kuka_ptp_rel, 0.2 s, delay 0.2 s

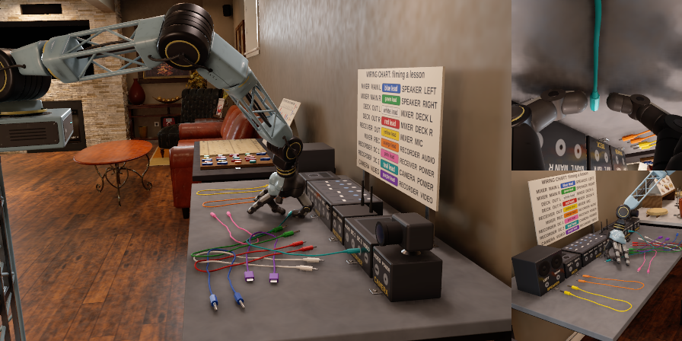R joints 37 78 46 87 -46 28 -123, 827 14 7, 18 39 -90, -77 62 11, 21, tips 0 -23 156, 30 124 157, 0 22 160, -30 124 157. Torso joints 643. Camera 284 -1398 469, 29 94 -20, 95 -30 -3

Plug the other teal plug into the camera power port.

PTP_REL {A1 0.05, A2 -0.04, A3 0.00, A4 0.06, A5 0.00, A6 -0.01, A7 -0.01}
GRIP(12.0)
SET_middle({middle_x 0.0, middle_y -1.1, middle_z 0.0})
